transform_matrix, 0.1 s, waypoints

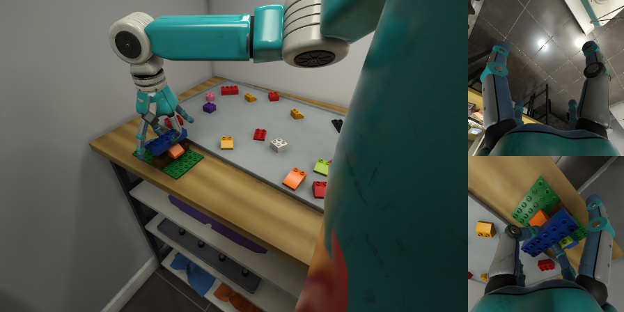R 484 -359 67, -1 -7 -100, 100 -5 0, 25, tips 0 -19 122, 77 0 121, 0 19 123, -81 0 120. L 99 518 185, 0 0 -100, 0 -100 0, 126, tips 0 73 123, 73 0 123, 0 -73 123, -73 0 123. Base. Head -58 40. Camera 121 -72 375, 41 -65 -64, -85 -53 0
right matrix: 0.048 0.999 -0.006 0.484 0.996 -0.048 -0.070 -0.359 -0.070 -0.003 -0.998 0.067; gripper: 0.025; thumb: 0.000 -0.019 0.122; index: 0.077 0.000 0.121; middle: 0.000 0.019 0.123; ring: -0.081 0.000 0.120
left matrix: 1.000 0.000 0.000 0.099 0.000 -1.000 0.002 0.518 0.000 -0.002 -1.000 0.185; gripper: 0.126; thumb: 0.000 0.073 0.123; index: 0.073 0.000 0.123; middle: 0.000 -0.073 0.123; ring: -0.073 0.000 0.123
base: 0.000 0.000 0.000
head: -1.011 0.697

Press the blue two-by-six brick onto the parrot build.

right matrix: 0.048 0.999 -0.004 0.484 0.996 -0.048 -0.069 -0.359 -0.069 -0.001 -0.998 0.058; gripper: 0.011; thumb: 0.000 0.003 0.109; middle: 0.000 -0.013 0.100; ring: -0.085 0.000 0.117
left matrix: 1.000 -0.001 0.000 0.098 -0.001 -1.000 0.001 0.518 0.000 -0.001 -1.000 0.185
head: -1.001 0.693
